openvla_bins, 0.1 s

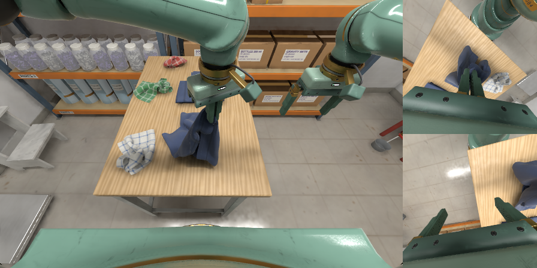R 298 -69 434, 0 57 82, -100 1 -1, 110. L 30 -46 393, 1 58 82, -90 35 -24, 5. Base. Head 0 55. Camera 1411, 0 -57 -82

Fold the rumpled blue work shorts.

128 130 131 128 128 128 255 128 128 128 128 128 128 0 128 128 128 128 128
